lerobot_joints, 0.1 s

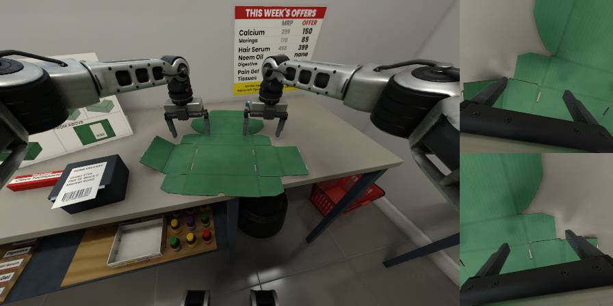R joints 96 14 -101 50 -76 85 -146, 586 -113 47, -1 5 -100, 2 -100 -5, 110. L joints 99 19 -106 56 -73 83 -144, 581 140 47, 0 -5 -100, 1 -100 5, 110. Torso joints 305. Base. Head 0 42. Camera 124 0 364, 74 0 -67, 0 -100 0
{"right_j1.pos": 96.5, "right_j2.pos": 14.0, "right_j3.pos": -101.0, "right_j4.pos": 50.5, "right_j5.pos": -76.4, "right_j6.pos": 85.4, "right_j7.pos": -145.8, "right_grip.pos": 100, "left_j1.pos": 99.1, "left_j2.pos": 18.8, "left_j3.pos": -105.6, "left_j4.pos": 55.8, "left_j5.pos": -73.3, "left_j6.pos": 83.0, "left_j7.pos": -144.4, "left_grip.pos": 100, "t1.pos": 304.8, "forward.pos": 0.0, "left.pos": 0.0, "turn_left.pos": 0.0, "pan.pos": 0.1, "tilt.pos": 42.1}

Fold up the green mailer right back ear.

{"right_j1.pos": 96.5, "right_j2.pos": 14.1, "right_j3.pos": -101.1, "right_j4.pos": 50.8, "right_j5.pos": -76.6, "right_j6.pos": 85.0, "right_j7.pos": -145.4, "right_grip.pos": 100, "left_j1.pos": 99.0, "left_j2.pos": 18.7, "left_j3.pos": -105.6, "left_j4.pos": 55.7, "left_j5.pos": -73.5, "left_j6.pos": 82.7, "left_j7.pos": -144.3, "left_grip.pos": 100, "t1.pos": 304.9, "forward.pos": 0.0, "left.pos": 0.0, "turn_left.pos": 0.0, "pan.pos": 0.2, "tilt.pos": 42.1}
